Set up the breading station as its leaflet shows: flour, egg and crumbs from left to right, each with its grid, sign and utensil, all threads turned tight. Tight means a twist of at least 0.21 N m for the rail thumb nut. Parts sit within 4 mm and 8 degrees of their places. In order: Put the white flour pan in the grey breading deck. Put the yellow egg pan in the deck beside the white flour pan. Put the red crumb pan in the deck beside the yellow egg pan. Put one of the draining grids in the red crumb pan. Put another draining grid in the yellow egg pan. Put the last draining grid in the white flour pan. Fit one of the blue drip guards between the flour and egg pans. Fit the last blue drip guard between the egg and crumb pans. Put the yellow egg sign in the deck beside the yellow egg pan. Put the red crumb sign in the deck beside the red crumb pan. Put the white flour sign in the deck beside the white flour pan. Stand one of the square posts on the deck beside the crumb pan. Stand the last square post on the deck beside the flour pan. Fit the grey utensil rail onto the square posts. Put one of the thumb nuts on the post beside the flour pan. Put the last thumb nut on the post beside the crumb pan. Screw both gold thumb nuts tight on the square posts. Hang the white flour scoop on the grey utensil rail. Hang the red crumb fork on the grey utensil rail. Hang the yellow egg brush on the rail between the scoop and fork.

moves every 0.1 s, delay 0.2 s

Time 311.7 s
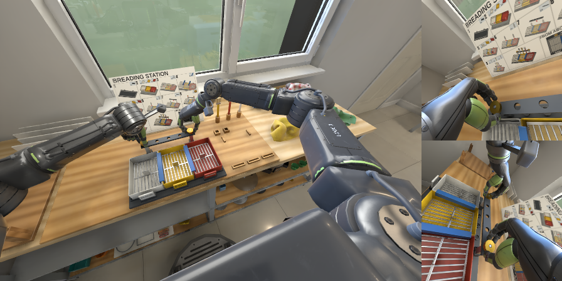C549 R479609367499600500400499506023t515529624i524567625m506567625r490540563l479539557e570558332 L430611351499600500568501427023t515477624i524437626m506440626r490460566l478461560e394564277

R500499498500526499500r500500497l500500498e509493498 L500499499500526500500t501490499i499506499m500504499r500500497
R500499498500535500500i499495499l500501498e509495498 L500499499500535500500t501490498i499507498r500500497l501500498
R500499498499537500500t501511497r500501498l500501498e503502499 L500499499500538500500m500504498r500500497l500500498
R499498499500529501500t502513497i499494499m500493498 L500499499500529500500t500488497i498508498m500505498r500500497l500500498
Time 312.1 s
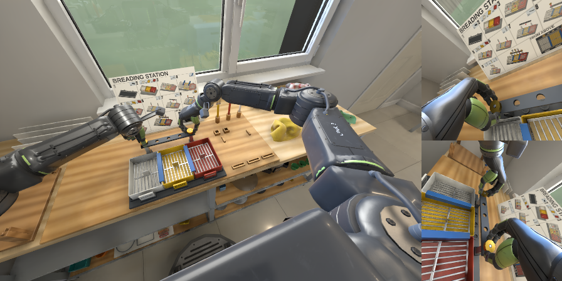C549 R479609367500600500403500524022t514529624i524566625m506567625r491540559l479539554e571557331 L430611351498600500554501416021t515475624i524437626m506440625r490460562l479461557e390563274

R499498500500515501500i499493499r499501499l500501499 L500499499500515499500t500487497i498509498l500500498
Rr499501499 Li498510497m500505498r500499498l500499498
Rt502514496l500501499 L500499498500500500500l500499498
Ri499494498r500501499l500501499 Lr499499498l500499498
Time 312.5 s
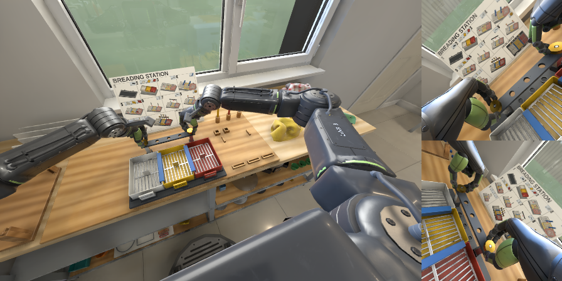C549 R479609368499600501420499561022t514529624i524566625m506567625r490541557l479540552e573557331 L431611351499600500516500401021t516474624i524437626m506440625r490460559l479460554e385563268

Lt499487497r499499499
hold
Rr500502499 Lr500498499l500499499
R500498498
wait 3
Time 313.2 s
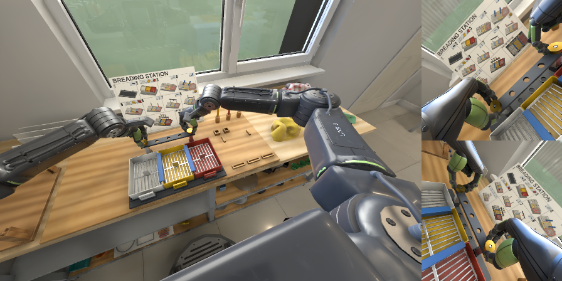C549 R479609367499600500420499561022t514529624i524565625m506567625r490543556l478542551e572557331 L430611351499600500516500401020t516474624i524437626m506440625r490457556l478458551e385563267

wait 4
R500499498500501499500t503517495i498492498m500491497 L500499499500501500500t498484495i498511496m500506497
R500499498500507499500t505528489i498487496m500486494r500499501l500500501 L501499498500508499500t500473491i497517494m499512495r500500501l501500501
R500500499500513499500t506536483i497482493m499481491 L502499498500515499500t502464485i497522492m499516492
R499500499501517499500t506536483 L501499498500518499500
R499499499501518499500t506536483i497481493 L501499498500519499500t503463484i496524491m499517492r500500499
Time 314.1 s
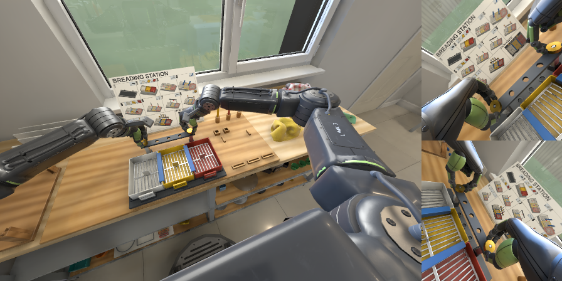C549 R479609367500600500423500564021t514530624i524565625m506567625r490543556l478542551e572557331 L431611351499600500511500401020t515473624i524437626m506441625r490457556l478458551e384563266

R500499499500517500500r499501499l500500499 L502499498500519500500l500500499e497495497
R500499499500517500500t507537483 L502499498500518500500i493524490
R500499500500518500500 L502499498500518499500
R500500500500518500500 L501499498500519499500
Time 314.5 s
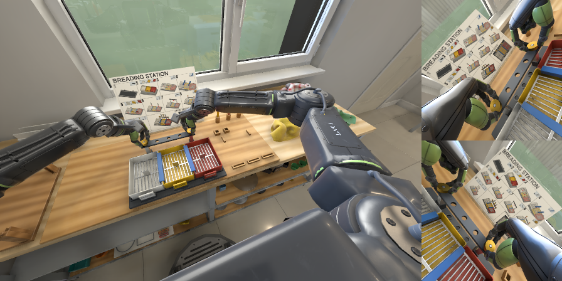C549 R479609367500600501442500581019t513531624i525564625m505565624r490543556l478542551e569557332 L431611351499600500485500401017t514472624i528437626m503443624r490457556l478458551e382562264

R500500499500518500500 L501499498500519500500
R500499500501517499500 L501499498500517500500i498527488
R500499500501511499500 L502499498500512500500
R501499500500504500500 Lt498465484i500528488m503513493
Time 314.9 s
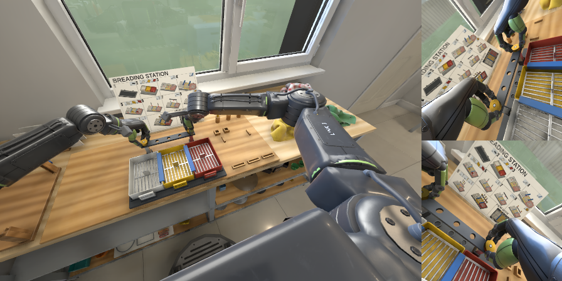C549 R479609367500600501465499594019t512531624i525564625m505565624r489543556l478542551e564558333 L431611351500600501460501409017t517472624i522435627m502444624r490457556l478458551e382562263

Rt511537482
Lt495465484
R501499500500501500500
R501499500500504500500e494497501 L503499496499503500500
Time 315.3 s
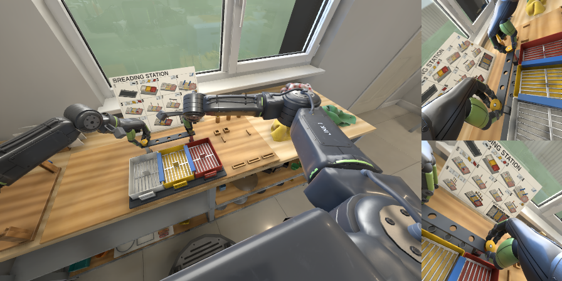C549 R479609367500600501474499597019t511531624i525563624m505565624r489543556l478542551e562558333 L430611351500600501451501413017t518471624i525435626m504444624r490457556l478458551e382562263

R501499500500508500500 L502499497499506500500i492524490m502516492
R501499500500509500500 L502499498500507500500
R501499500500509500500 L502499497500507500500
R501499500501510499500t512537482 L504499496499507500500t500465485i487523490m497515493
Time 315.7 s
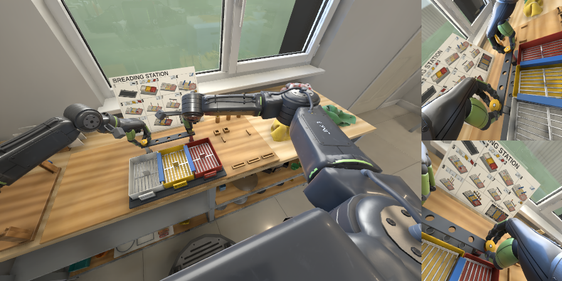C549 R479609367500600501480499598019t512531624i525563625m505565624r489543556l478542551e561557334 L430611351500600500448500415015t514471624i531439625m505442625r490457556l478458551e382562263

R501499500501510499500 L504499496499507500500
R501499499500497501500 L500498498501498500500t513476490i490528487m498515492
Lt514481491i501526490m499517490
R502499499t513538482i495482493m501483493 Lt512486494m499516491
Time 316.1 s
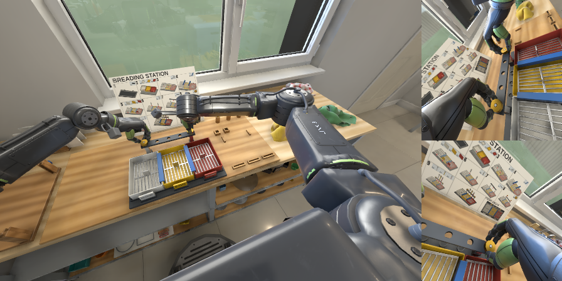C549 R479609367501600501493499600019t511531624i525563624m505565624r489543556l478542551e557558334 L431611351500600501441501419000t504454617i518438626m505445624r490457556l478458551e383563264

Lt510485493i495523491m497517491
Lt510484492m497519490
Lt509483492i489520492m498521489
L496501495t509488495i490517494m498520490
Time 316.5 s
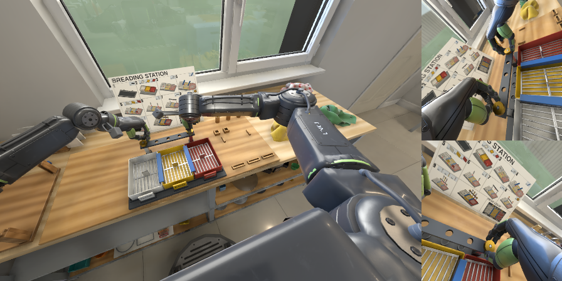C549 R478609366499600501486499599020t514530624i525564625m507565624r489543556l478542551e559558333 L431611352500600503445502417000t509448616i530445625m507444625r490457556l478458551e382563263

R500499499 L496501498t508495499i491514495m499518491
L496501500t508501502i495513496m499515494
L497501501t506504503i499512496m499513495
L497499500499500501500t506506503i498509497m499511495
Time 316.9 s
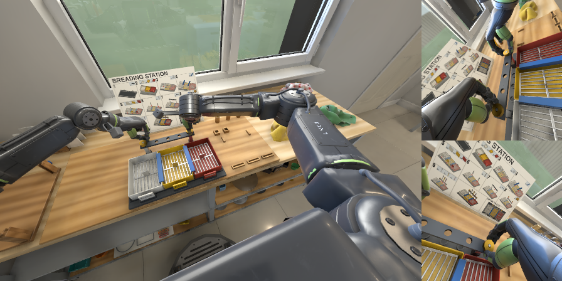C549 R479609367499600501487499599020t516530624i523565625m508565625r489543556l478542551e559558334 L431610352500600503444502417000t509448617i523445627m507443627r490457556l478458551e382563264

L497495499t505506503i497507497m498509495
L497491498t505507503
L498487497i499505498m499508496
L500487498t503504502m499505497r500500501l500500501
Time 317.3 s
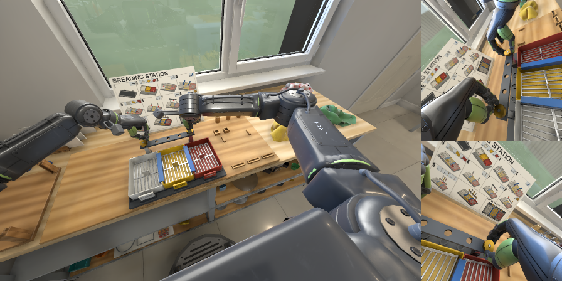C549 R479609367500600501487499599020t515530624i523565625m508565625r489543556l478542551e559558334 L431609354500600502444501417000t512452620i524448626m507446627r490457556l478458551e383562265

L501492499i500501500r500500502l500501502
Lt502503502m500504498
Lr500501502l501501502
L500499499t502503501
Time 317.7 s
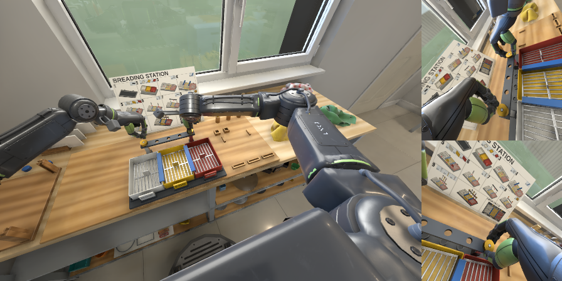C549 R479609367500600501487499599020t515530624i523565625m507565625r489543556l478542551e559558334 L431605353499600502444501417000t513456622i523451625m506448626r490457557l478459552e383560265

hold
Lr500500501l500500501
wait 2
L501498499t501502501i500499500m500501499r500500501
L500497498501500499500t501509502i501492501m500493500r500500502l500500502
L500498498t501517502i501482501m500486500r500502504l501501504
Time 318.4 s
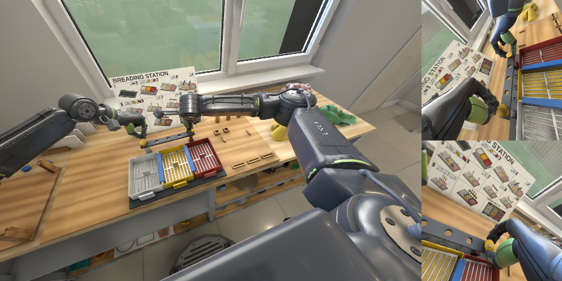C549 R479609367500600501487499599020t515530624i523565625m507565625r489543556l478542551e559558334 L431605353499600501444501417000t514458622i523451625m507449626r490458560l478460554e383560266

Lt500518501i501479500m500482499r500502504
Li499484500m500484500r500501503l501501503
Lt500506500r500500502l500500502
Ll500500501
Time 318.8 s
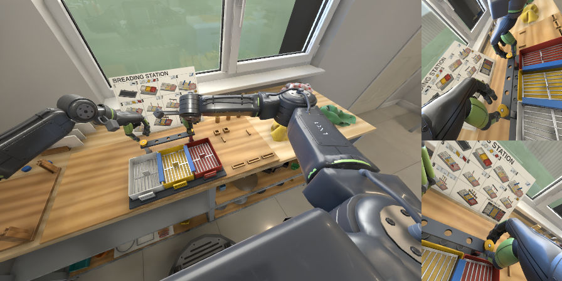C549 R479609367500600501487499599020t515530624i523565625m507565625r489543556l478542551e559558334 L431605353500600502444502417028t515476624i524431626m507433625r490460564l479461558e383561265

hold
hold
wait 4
L500499493499495500500
L500500489499490501500
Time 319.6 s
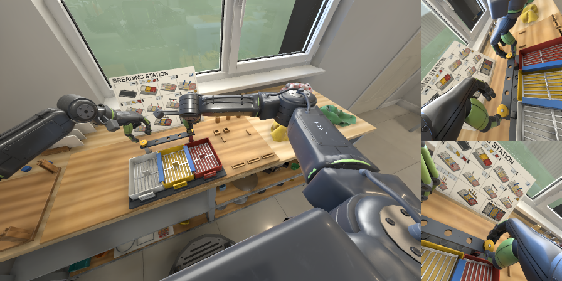C549 R479609367500600501487499599020t515530624i523565625m507565625r489543556l478542551e559558334 L431605353500600502444502417038t515479624i523427626m507427626r490460566l479461559e383561265

L500500492499489501500
L500500496500490500500
L500500499500491500500
L500500499500492500500
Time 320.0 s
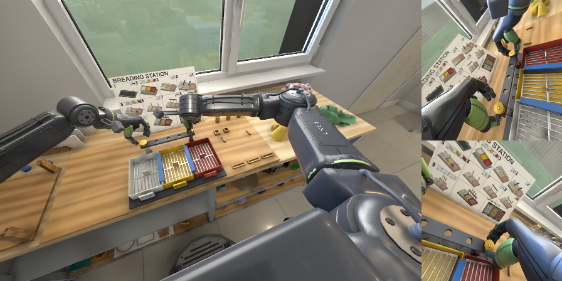C549 R479609367500600501487499599020t515530624i523566625m507565625r489543556l478542551e559558334 L431605350500600501456501410038t515479624i523427626m507426626r490460566l479461559e381560263

L500501499500492500500
L500502499500492500500
L500505499500495500500e501498502
L501508499e501502501
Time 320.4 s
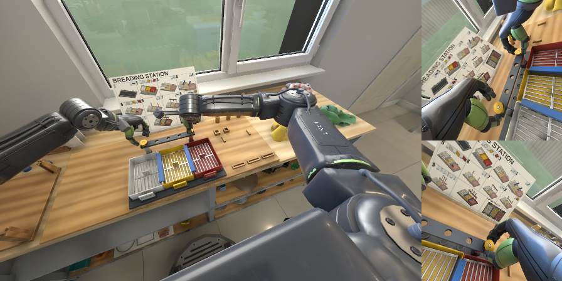C549 R479609367500600501487499599020t515530624i523566625m507565625r489543556l478542551e559558334 L431606350500600501467501405038t515479624i523427626m507426626r490460566l479461559e381560263

L500508499e501503501
L500508499e501503501
L500505499e501503501
L500503499
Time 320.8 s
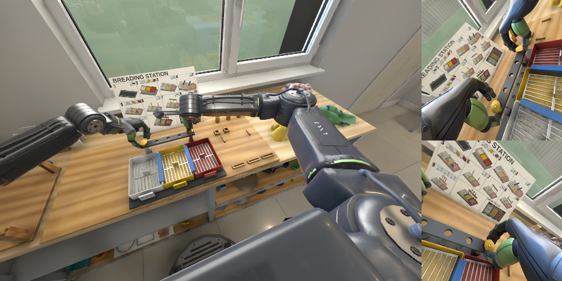C549 R479609367500600501487499599020t515530624i523566625m507565625r489543556l478542551e559558334 L431609350500600501470501405038t515479624i523427626m507426626r490460566l479461559e381560263

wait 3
Rt504520493i499490497m499491497 Lt500496499i500503499m500502499
Rt500499500i500499500m500499500 Lt501495499i500504499m500503499r500499498l500500498
Rt500498500i500502500m500502500 Lt500498500i500502500m500501500r499500500l500501500
Rt501496500i499504500m500504500 Lt500498500i500501500m500501500r500500499l500500499
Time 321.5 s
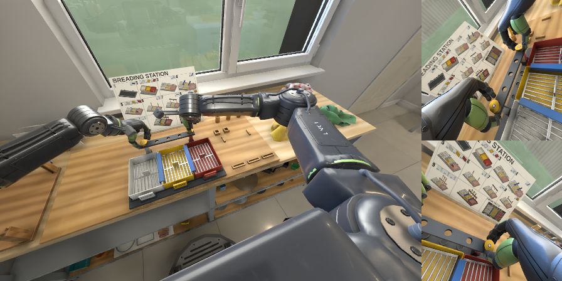C549 R479609367500600501487499599020t515530624i523566625m507565625r489543556l478542551e559558334 L431611350500600501470501405036t515479624i523427626m507427625r490460566l479461559e381561263

Rt501493500i500506500m500506500r500499502l500499501 Lt500498500i500501500r500500498l500499498
Rt501494500i500505500m500506500r501496504l501497503 Lt500502500i501500500m499500500r500500501l500500501
Rt500498500i501500500m499504500r500499505l501499504 Lt500498500i500502500m500502500r500500501l500500501
Ri500498500m499499500r500499503l501499503 L501499499t500502500i500499500m500501500r500500502
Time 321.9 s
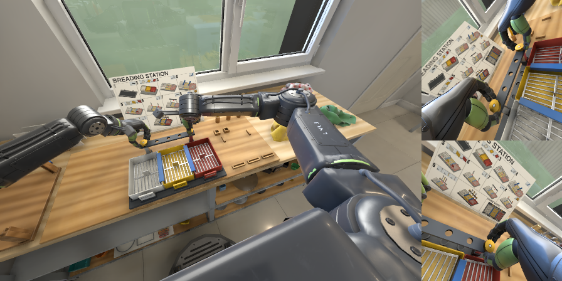C549 R479609367500600501487499599030t515525624i523570625m507570625r489543556l478541551e559558334 L431611350500600501470501405030t515475624i523430625m507429625r490460564l478461558e381561263

R501499500500495499500r500500502l501500505 L501499499500495500500i500499500l501500501
R500499501500487498500r500500502 L501499499500487500500
R501499501500475498500m500499500r500500502l500500504 L501499499500474500500e506508507
R501499499499461499500r500500502l500500502 L501499499500460500500e512513514
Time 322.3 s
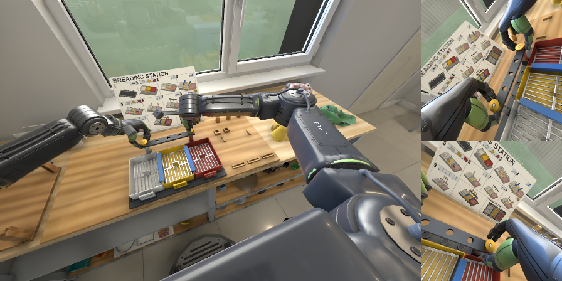C549 R479609367500600501484499599034t515523624i524571625m506571625r490541561l479539556e560558334 L431611350500600501473501404031t515476624i524430625m506430625r490460565l479461559e381561263

R502498499500464501500r500500502 L502498500500463500500
R502498500501482502500r500500502 L502498500501481500500
R501499499500495501500r500500502
hold
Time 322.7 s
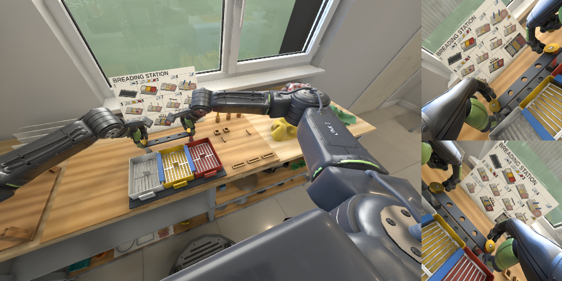C549 R479609368502600501442501581033t515523624i523570625m506571625r490541564l478539559e568557333 L431611350500600501519500402032t515477624i524430625m506430625r490460566l479461560e385564267

hold
hold
hold
hold
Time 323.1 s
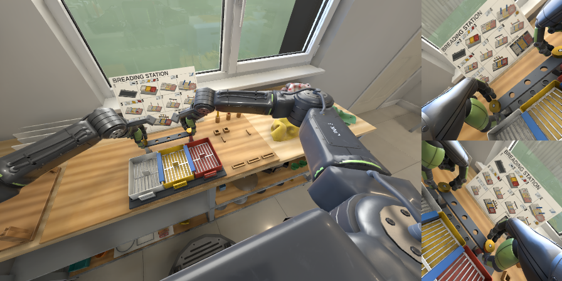C549 R479609368502600501438500578033t515523624i523570625m506571625r490541566l478539560e569558332 L431611350500600501524501403032t515477624i524430625m506430625r490460566l479461560e385565268

hold
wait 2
Rt500505500i500495500m500496500 Lt500497500i500504500m500504500
Rm500495500
Rt500505500i500495500m500495500 Li500504500m500504500
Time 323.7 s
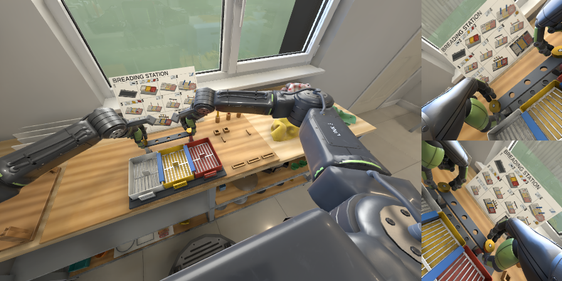C549 R479609368501600501438500579033t515523624i523570625m506570625r490541566l478539560e569558332 L431611350500600501523501403032t515477624i524430625m506430625r490460566l479461560e385565268

Rt500504500i500499500m500495500 Lt500497501i500504500m500504500
Rt500503499i500498499m500499499 Li500505500m500504500
R500499499t500508498i500496499m500498499r500500498l501500499 Lt500502500i500499500m500502500
Rt501513496i499493498m500495498r500500497l501500497 Lt500496499i499502499m500501499l500500499
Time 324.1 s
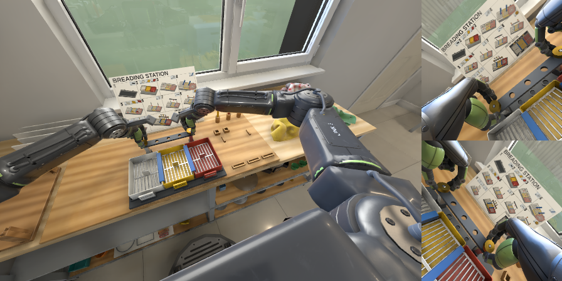C549 R479609368501600501438500579025t515527625i524566626m506566626r490541566l478539560e569558332 L431611350500600501523501403025t515474624i524434625m506435625r490460566l479461560e385565268

Rt501514496i499493498m500494498r500500497 Lt501489497i499505498m500503498r500500497l500500498
Rt501514496i499492498m500493498r500500497l501500497 Lt501490498m500504498l500500497
R500499499500499501500r500500497 L500499499499501500500m500505499r500500497
Rr500500497l500500498 L501500499i499506499r500500497l501499497
R500499499500499501500r500500497l500500498 Lt500491498r500500497
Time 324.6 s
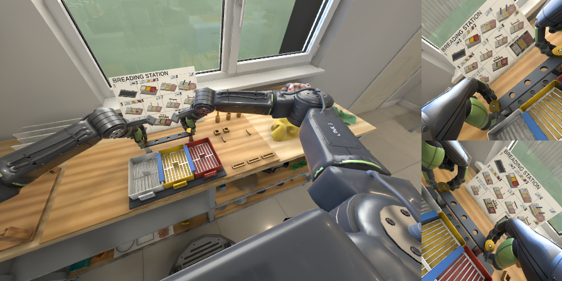C549 R479609368502600501438500579022t516528624i524565625m507565625r490540562l479539556e569558332 L431611350500600501523501403023t515473624i524435625m506436625r490460564l479461558e385565268

Lr500500497l501499498
Ri499493498r500501497l500501498 Lt501489497m499505498r500500497l500500498
Lt501487497i499507498m499506498l500500498
Rt501517495i499492498m499493497 L501500498500501500500t501484496i499509498m500508497r500499498l500500498
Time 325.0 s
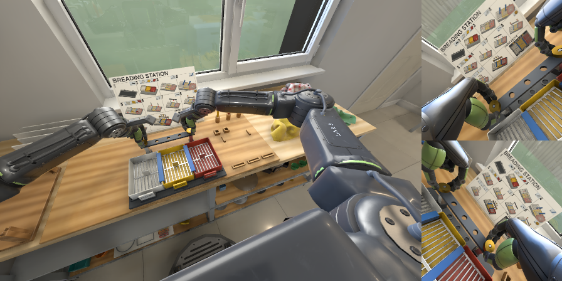C549 R479609368500600501437500578022t516528624i524565625m507565625r490540559l479539554e569558332 L431611351500600500523500403022t515473624i523435625m507436625r490460560l479460555e385564268

R500499499500506500500t503528489i498486495m499487494r499502500l500501499 L500500498500507500500t503473490i498515495m500513494l500499499
R500499499500513500500t504537484i497481493m499483492r499502500e492497502 L500500499500513500500t504465485i497519493m499517492l500499499
R500499499500516500500r500501499l500501499 L500500499500516500500i497520493m499517492r499499499
R500499499500517500500t505536484m499482492 L500499498500517500500t503465484i497521492m500518492l500499499
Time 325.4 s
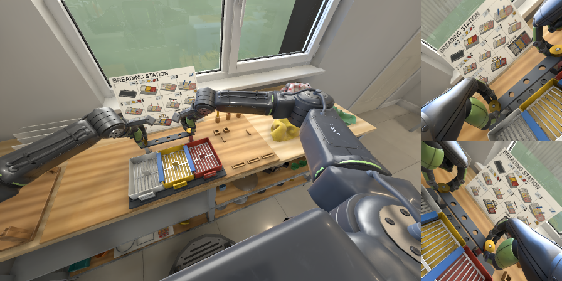C549 R479609368500600501440500580021t515528624i524565625m506565625r490542557l478541552e569558332 L431611350500600500518500402021t515472624i524435625m506437625r491459557l479460552e385564267

R501499500500517499500 L500499499500517500500t501465485r499499499
R501499500500516499500t507537483i497484494r500501499 L501499499500517500500i498522492r500498499
R502499500501511500500 L501499499500511500500
L502499499t495465484m500515492
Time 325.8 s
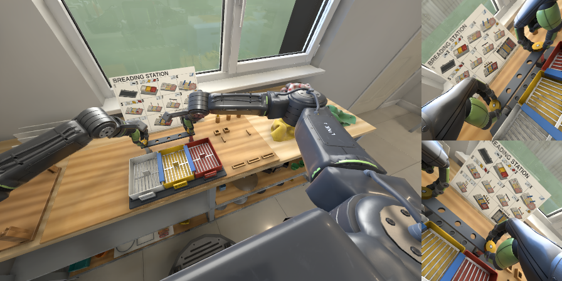C549 R479609368500600500461500592019t513529624i524562625m506565625r490542556l478542551e565558333 L431611350500600500494500400019t520471624i523435625m505439624r490458556l478458551e383564264

Rt511537483m500481491 L503499499500501500500
R502499499500500500500 L502499499500500500500t493466484
hold
Lt493466484m502516492
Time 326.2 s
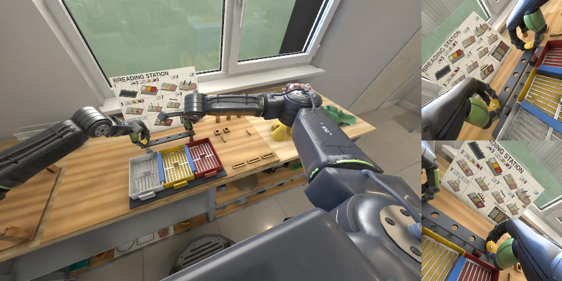C549 R478609368500600501470499595019t511529624i523561624m507566625r490543556l478542551e563558334 L431611350500600500485500401017t522470624i526436625m504439624r490457556l478458551e383564264

Rt512537483m497480490
Lt492466484
Lt491466484m500515493
R503499501500503500500
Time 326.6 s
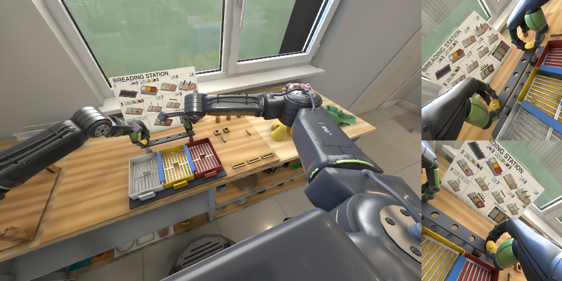C549 R478609367500600501470499595019t512530624i524562625m507566625r490543556l478542551e563558333 L431611350500600500486500401018t521470624i527436625m506439624r490457556l478458551e382564264

R504499501500507501500
R503499501500509501500
R503499501500510500500 Lt490466484
R503499501500510500500
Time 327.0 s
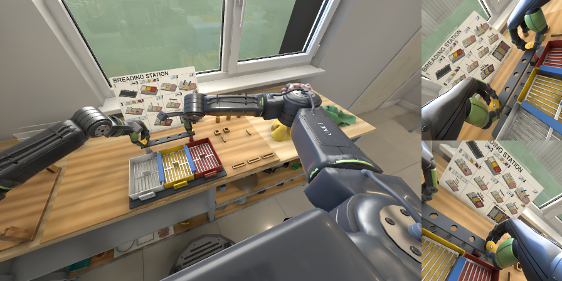C549 R479609368499600501473499596019t515530624i523562625m505565625r490543556l478542551e563558334 L431611350500600500486500401018t521470624i527436625m505439625r490457556l478458551e383564264

R503499501500510500500
R504499501500510499500
R504499501500510500500 Lt489466484
R504499501500508500500
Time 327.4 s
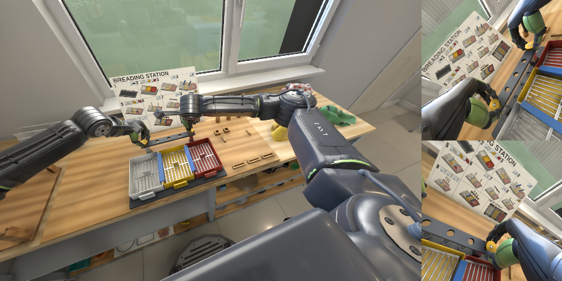C549 R478609368499600501486499599019t515530624i523561624m505565625r490543556l478542551e560559334 L431611350500600500486500401018t521470624i527436625m505439625r490457556l478458551e383564264

R504499501500506500500
R504499501500505500500
R504499500500505500500 Lt489466484
R504499500500504499500
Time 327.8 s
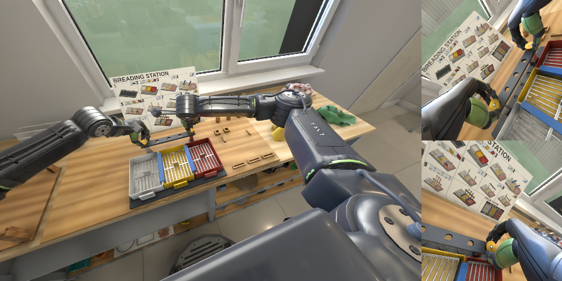C549 R478609368499600501495499600019t514530624i523561624m505566625r490543556l478542551e558559334 L431611350500600500486500401018t519470624i527436625m505438625r490457556l478458551e383564264

R502499499500500500500 L502499499500500500500
hold
hold
hold
